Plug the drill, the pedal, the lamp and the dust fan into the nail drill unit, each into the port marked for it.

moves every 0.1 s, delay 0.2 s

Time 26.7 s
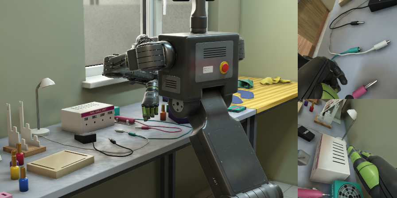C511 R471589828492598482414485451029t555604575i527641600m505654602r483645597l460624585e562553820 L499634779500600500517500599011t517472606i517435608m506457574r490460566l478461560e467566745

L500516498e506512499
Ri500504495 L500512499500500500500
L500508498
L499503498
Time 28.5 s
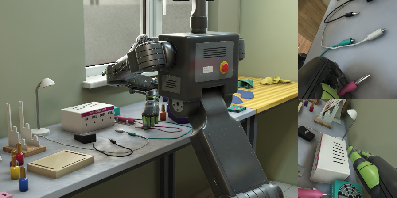C511 R471589828492598482414485451028t555604575i526641601m505654602r483645597l460624585e562553820 L500642779500600500516500599003t518466606i518441607m506457572r490460565l479461558e470572745

Lm500500497r500500497
Lm500500497r500500497l500500498
R500499498 Lm500500497r500500497l500500498
R497503495 L499493498
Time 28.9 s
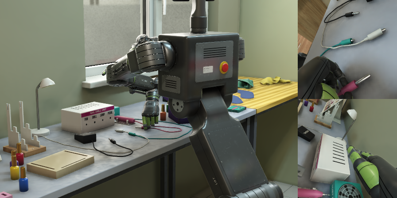C511 R471589828492598482414485451028t555604575i526641601m505654602r483645597l460624585e562553820 L500642779500600500516500599001t517466605i518442607m506456568r490460561l479461555e470572745

R493508490 L498486497m500500497r500499497l500499498
R488515483 L491479493501503499500
R483521477500501500500 L482475488503507499500e474481492
R480526474 L473478483504511499500m500499498r500499499l500499499e467469488
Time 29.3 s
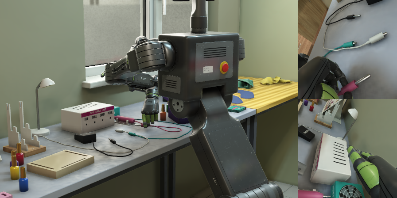C511 R468593825492598482414484451028t555604575i526641601m505654602r483645597l460624585e560555819 L498637778500600501518499598001t517466605i518441607m507456565r490459557l479460552e466570744

R479529473 L467485478504514498500e465464484
R480532474e484513489 L463492476504514497500
R482533476 L462497475504514497500t501494498r499499499l500499499
R486529482501501501500 L462499475505515498500
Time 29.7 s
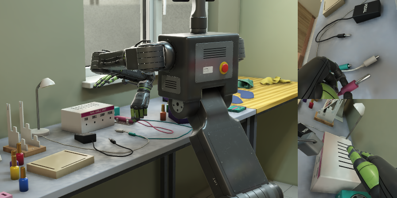C511 R460605815493598482414485452028t555604575i526641601m505654602r483645597l460624585e556560816 L487630771503600507534493594002t517466605i518441607m507455563r490459557l478459551e455559739

R493524489 L464501476505515499500
R498516496 L468502479504513499500
R501510498 L472503482503511499500
R501507499 L480504487502507499500
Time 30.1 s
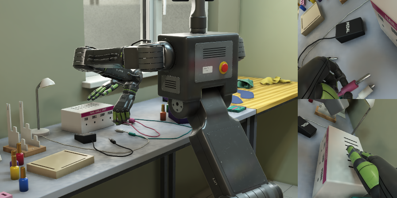C511 R455617808492598483413485453028t555604575i526641600m505654602r483645597l460624585e551565812 L470631760508599513554485583002t518466606i518441607m507455563r490458556l478458550e440553724

R502507500 L488504492
R502507500 L494503495
R503507499
R504507497
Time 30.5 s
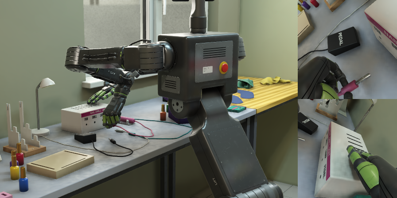C511 R455621808492598483413485453028t555604575i526641600m505654602r483645597l460624585e550568811 L462633755511598515560482578002t518466606i518442607m507455563r490458556l478458550e434552714

R506509496
R508511495i501502497m500498502r500499502
R509513494i502502497
R509516493
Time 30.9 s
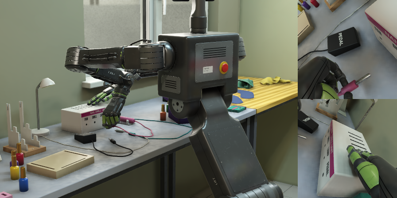C511 R456624808490598482413482454031t555604575i525643598m504657598r482647594l460624585e552570811 L462633755511598514560482578002t518466606i518442607m507455563r490458556l478458550e433552713

R511518492i503500499m502494506r502496505l501500500
R512519492i504496503m503494507l500499501
R512520492i505496503m504494507r504494508l501499501
R512520492i505496503m505493509
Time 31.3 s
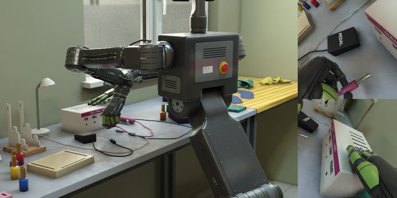C511 R457626807486597482413479456034t555604575i523646594m501659594r479651590l459625583e555572812 L462633755511598514560482578002t518466606i518442607m507455563r490458556l478458550e433552713

Ri506495504m506492511r505493509l502498502
Ri506495503m506491512r506492510l502498503
Ri507496502m506490513r506491511l502497503
Ri507497501m506489513r506489513l501496504
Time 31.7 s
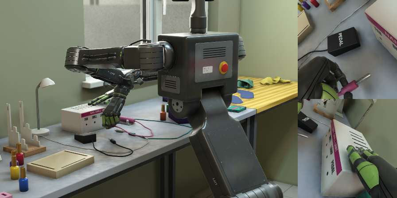C511 R457627806484597481413477457035t555604575i524647592m502660593r480651589l459626582e557573813 L462633755511598514560482578002t518466606i518442607m507455563r490458556l478458550e433552713

Ri506497503m506488514r506488514l501496504
Ri504497503m507487515r506487515l501496503 L501499501
Ri502497504m507486516r506487515 L501499502
Ri501497504m506485517r506486516l500498501
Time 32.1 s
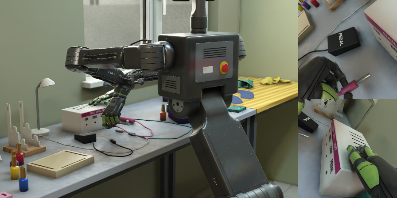C511 R457626806483597482413477456033t555604575i530645592m503659594r481650590l460625583e557573813 L462633755511598514560482578002t518466606i518442607m507455563r490458556l478458550e434552713

Ri500497505m506484518r506485517l500496503
Rm506483518r506484517
Ri499496505m506482519r505484517
Ri498496505m506481519r505482518l499498503
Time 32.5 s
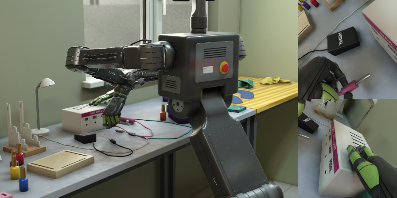C511 R458626806483597481413476456033t555604575i531645594m504658595r482649591l461624582e558574813 L463633756511598514560482578002t518466606i518442607m507455563r490458556l478458550e434552714

Rm506480519r505482518
Ri497496505m506480520r505482518l498498503 L498499501
Ri496495506m506480519r505481518l498500500 L494500503500501500500
Ri496497505m505479520r505480519l498500500 L490500506
Ri495496505m505478520r505480519l498500501 L488501508500501500500
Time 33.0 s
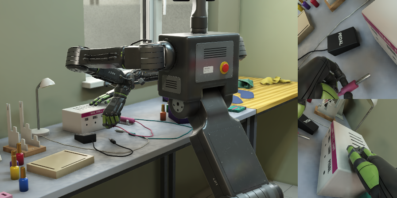C511 R457626806482597481414475456031t555604575i530643596m504656598r482647594l461622585e558574813 L462633756511598514560482578002t518466606i518442607m507455563r490458556l478458550e434552714

Ri495497504m505477521r505479519l500498502 L487501509500501499500
Ri494498503l501500501 L488500509
Ri494499502m505477520 L489500508500501500500
Ri493499502r504479518 L491500507
